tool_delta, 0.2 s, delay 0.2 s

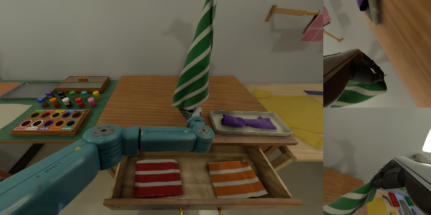R 128 -48 436, 23 92 31, 44 -38 82, 0, tips 13 49 124, 21 48 125, 2 50 127. L 96 387 422, -58 27 77, -79 3 -61, 0, tips 16 -44 125, 21 -53 126, 3 -45 125. Base. Head 0 42. Camera 1307, 0 67 74, 100 0 0

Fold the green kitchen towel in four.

R496493528501508496500t506528486i497481490m503487492 L473515507511523505500t503470485i498521490m503508495
